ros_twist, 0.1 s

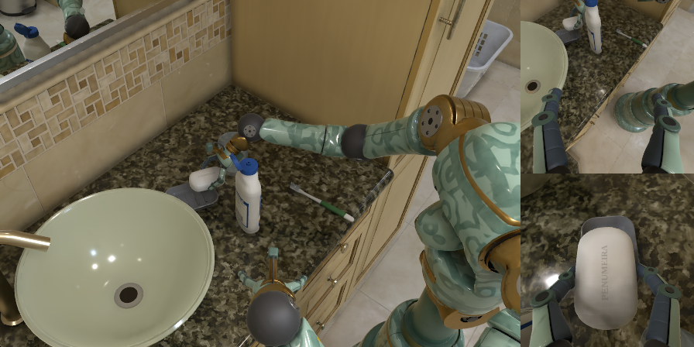R 470 -378 71, 65 21 -73, 31 -95 0, 50, tips 0 -32 97, 0 29 97. L 370 35 289, -11 -73 -67, -99 17 -1, 83, tips 0 50 96, 0 -49 97. Camera 454 439 980, -9 -67 -74, -99 11 3

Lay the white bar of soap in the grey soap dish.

right_twist: {linear: {x: -0.004, y: 0.005, z: -0.006}, angular: {x: 0.00, y: 0.00, z: 0.00}}
right_gripper: {position: 0.035}
right_thumb: {thumb_x: 0.000, thumb_y: 0.000, thumb_z: 0.000}
right_index: {index_x: 0.000, index_y: 0.000, index_z: 0.000}
left_twist: {linear: {x: 0.000, y: 0.000, z: 0.000}, angular: {x: 0.00, y: 0.00, z: 0.00}}
left_gripper: {position: 0.083}
left_thumb: {thumb_x: 0.000, thumb_y: 0.000, thumb_z: 0.000}
left_index: {index_x: 0.000, index_y: 0.000, index_z: 0.000}
